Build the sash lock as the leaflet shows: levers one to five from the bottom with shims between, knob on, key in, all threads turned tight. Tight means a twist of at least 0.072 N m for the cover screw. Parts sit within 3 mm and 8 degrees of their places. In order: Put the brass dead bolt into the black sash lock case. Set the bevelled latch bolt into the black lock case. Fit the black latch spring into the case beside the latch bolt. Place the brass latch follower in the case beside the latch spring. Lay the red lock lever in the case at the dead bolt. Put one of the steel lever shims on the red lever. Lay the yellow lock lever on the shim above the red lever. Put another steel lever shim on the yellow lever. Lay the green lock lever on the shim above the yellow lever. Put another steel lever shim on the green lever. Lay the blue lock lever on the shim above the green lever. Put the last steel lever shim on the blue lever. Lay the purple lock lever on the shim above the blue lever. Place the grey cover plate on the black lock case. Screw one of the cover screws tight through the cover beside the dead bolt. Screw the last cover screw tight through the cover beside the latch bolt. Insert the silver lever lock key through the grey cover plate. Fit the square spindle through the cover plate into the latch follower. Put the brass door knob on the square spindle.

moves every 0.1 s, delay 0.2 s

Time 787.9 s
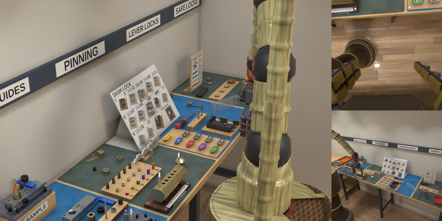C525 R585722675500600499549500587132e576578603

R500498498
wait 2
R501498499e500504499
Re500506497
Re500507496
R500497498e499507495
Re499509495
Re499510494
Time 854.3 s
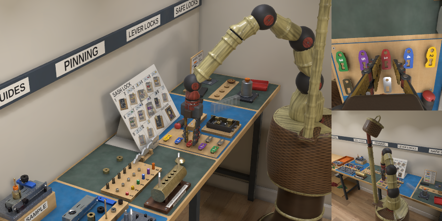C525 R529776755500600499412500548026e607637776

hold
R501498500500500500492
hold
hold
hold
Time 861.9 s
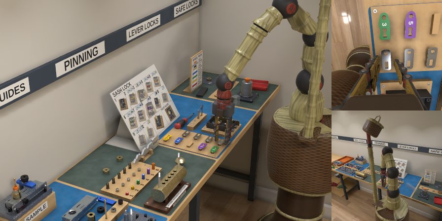C525 R566776759500600500412500548038e630626779

R501499500
hold
hold
hold
hold
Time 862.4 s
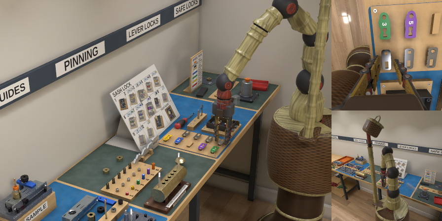C525 R566776759500600500412500548028e630626779

hold
hold
R501498500500500500492
hold
hold
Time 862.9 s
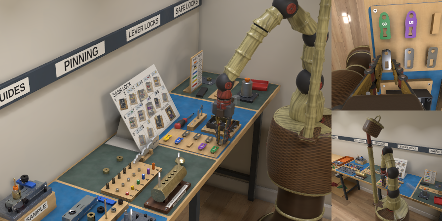C525 R566776759501600500412500548023e630626779

hold
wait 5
R502489502
R503479506
R506472518
R511473531
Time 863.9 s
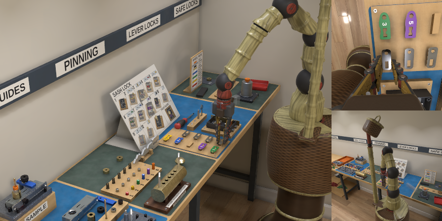C525 R566774759500600500412500548023e632624780

R514477543500500500500
R516480550
R516483550
R515486546
R512495536502500500500
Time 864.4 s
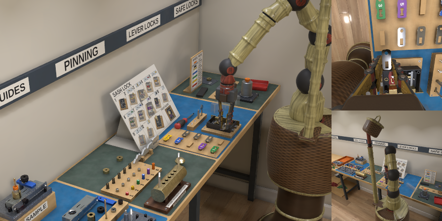C525 R572762780500600499412501548023e646618790

R509503526
R505511515
R502513507
R502509502
hold
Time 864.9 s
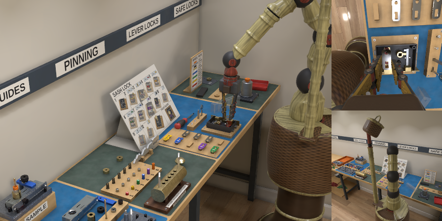C525 R576763791500600500412500548023e647618792

hold
hold
R501502501
R500505501
R501506501
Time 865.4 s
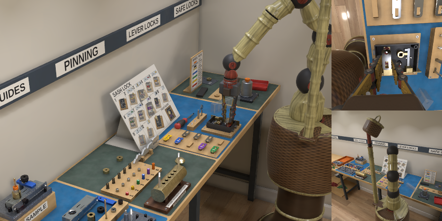C525 R576765792500600500412500548023e647618792

R501505501
R502507501
R502510501
R502512501500499500500
R501511501
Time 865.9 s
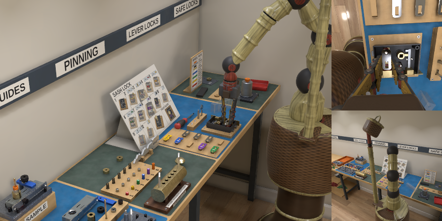C525 R576769792500600500412500548023e643620792

R501506501
hold
hold
R502499500500500500510
R502499500500500500507
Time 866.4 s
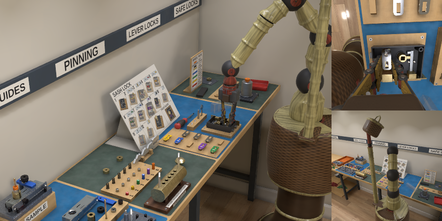C525 R576773792500600500412500547023e641621792

hold
hold
hold
hold
R502493500
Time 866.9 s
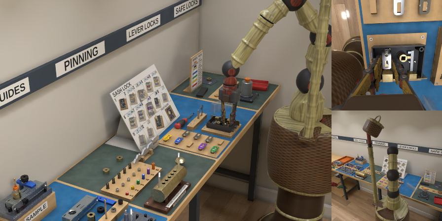C525 R576773792500600500412500547030e641621792

R502482500
R502474500
R501474501
R490477497
R470479491
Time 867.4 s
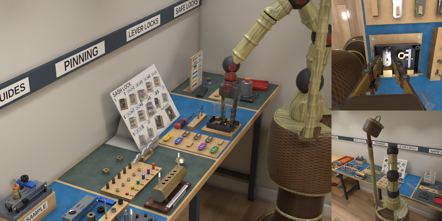C525 R576765792500600500412500547030e647618792

R451485484500500500503
R442494481500499500500
R440501480499499500504
R440503481
R441503481499499501504
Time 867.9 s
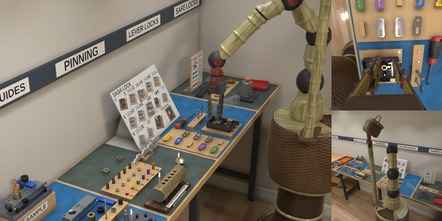C525 R553760784501600500411501546032e632622790

R440502481
R439502480
R439503480500499502500
R443503482500499502503
R448503483
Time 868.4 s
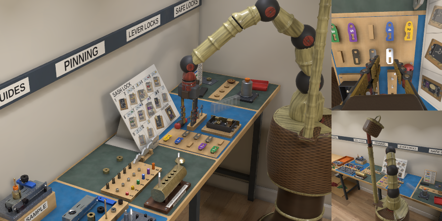C525 R521763775501600500411501545036e607634785

R461507487
R477512493
R491512498
hold
hold
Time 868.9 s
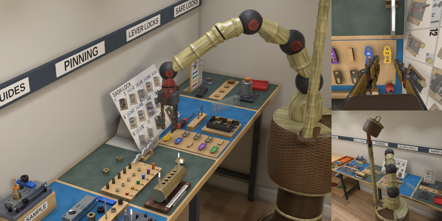C525 R503768769501600500411501545039e594645782

hold
hold
R501510500500501500500
R501519499500502500500
R502521499500502499500
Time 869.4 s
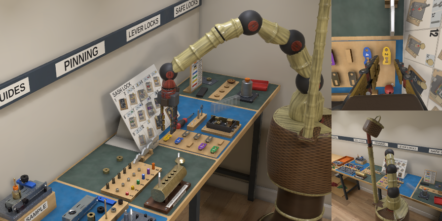C525 R503769769500600500411500545039e594645782

R501513500
R502505501
hold
hold
R501498500500500501480
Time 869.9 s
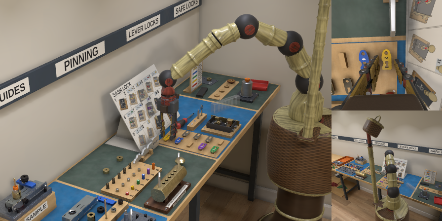C525 R503776769501600500412501547039e591649781

R501499500
hold
hold
hold
hold
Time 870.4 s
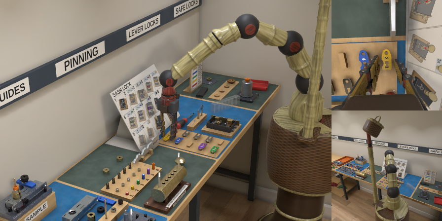C525 R503776769500600500412500547033e591649781

hold
hold
R501498500500500500492
hold
hold
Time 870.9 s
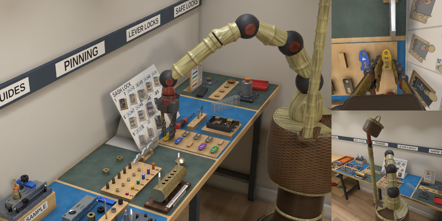C525 R503776769500600500412500547025e591649781

hold
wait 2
R503486501
R506474502
R519467507
R537472512
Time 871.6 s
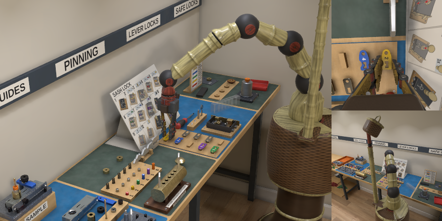C525 R503774769500600500412500547025e593646781

R552479517
R561485520
R565490522
R565490522
R565490521
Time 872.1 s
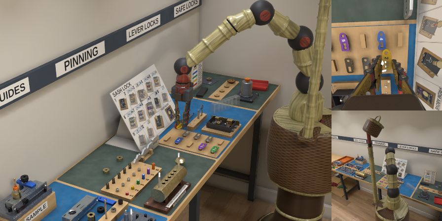C525 R526763776499600500412499547025e614630786

R565490521
R564490521
R563491521
R557494519
R547499516
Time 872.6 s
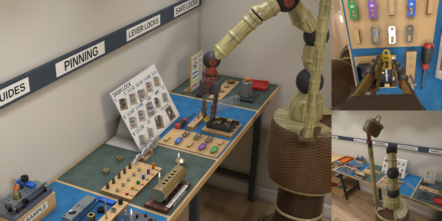C525 R561758787499600499412499547025e641619791

R530505511501500498500
R516511506
R507516502
R504518501
R503511501
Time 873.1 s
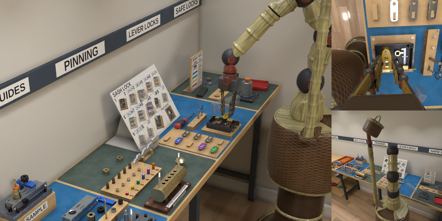C525 R575761792501600500412501547025e648618792

hold
hold
hold
R501502500500501501500
R501505499
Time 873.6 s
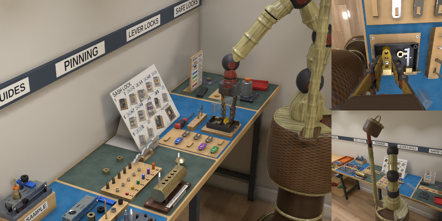C525 R576765792501600500412501547025e647619792

R502506499
R501505500
R501508501
R501510501
R502511500
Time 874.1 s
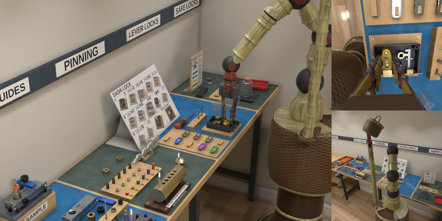C525 R576769792500600500412500548025e644620792

R502509500
R501505500
hold
hold
hold
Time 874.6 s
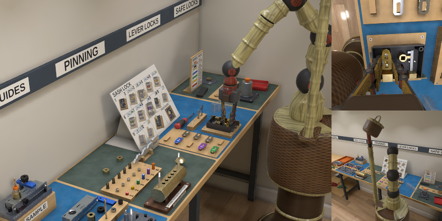C525 R576773792500600500412500548025e641621792

hold
R502499500499500501510
R502499500499500501504
R502499501500500500500
R501499501
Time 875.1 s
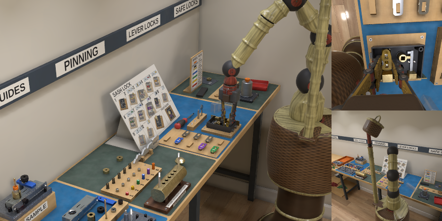C525 R576773792499600500412500548025e641621792

hold
hold
R502493500
R502482500
R502474500
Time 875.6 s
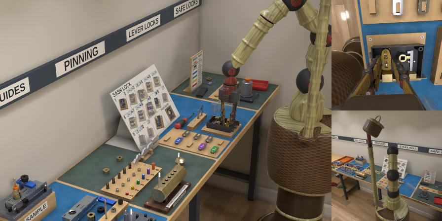C525 R576773792500600500412500547029e642621792

R501473500
R494476492500500500503
R480474478
R467481463500500500507
R461494455
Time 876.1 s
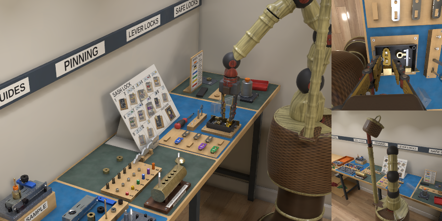C525 R573760788499600500412499548029e648618791

R461508454499501499509
R465515458
R474519469
R487520484
R497515495
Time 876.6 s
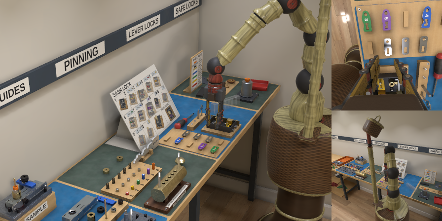C525 R554764767501600501413501548039e630623784

R501507500
hold
R501499500
hold
hold
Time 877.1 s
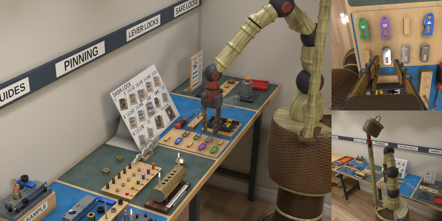C525 R553768766500600500413500548039e627625783

R500509500
R500518501
R501520501501499500500
R500513500
R502506500500500501500
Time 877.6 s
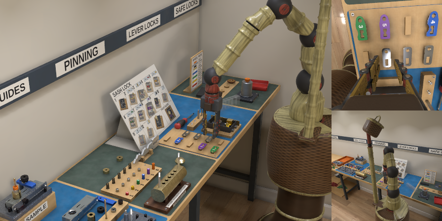C525 R552775766500600500412500548039e623628782

hold
hold
R501498500500500500478
R501498500
hold
